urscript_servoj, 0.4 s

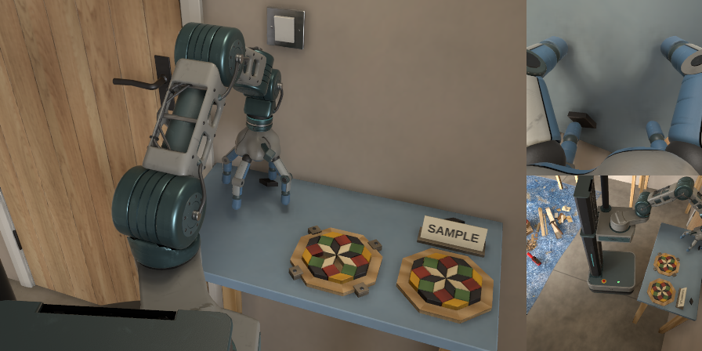R joints -19 35 43 88 -3 57 -78, 612 -53 839, -13 6 -99, 44 90 0, 143, tips 0 -81 157, 81 0 158, 0 81 157, -84 0 157. Torso joints 582. Base. Camera -432 -164 1626, 81 7 -58, 8 -100 -1
servoj([-0.3239, 0.6083, 0.7551, 1.5375, -0.0449, 0.9874, -1.3679])
rq_move(27)
set_thumb([0.000, -0.081, 0.157])
set_index([0.081, 0.000, 0.158])
set_middle([0.000, 0.081, 0.157])
set_ring([-0.084, 0.000, 0.157])
set_torso([0.582])
set_base([0.000, 0.000, 0.0000])

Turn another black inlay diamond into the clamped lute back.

servoj([-0.3605, 0.6396, 0.7052, 1.6332, -0.0431, 0.9486, -1.3660])
rq_move(26)
set_thumb([0.000, -0.082, 0.157])
set_index([0.081, 0.000, 0.157])
set_ring([-0.080, 0.000, 0.158])
set_base([0.000, 0.000, -0.0001])
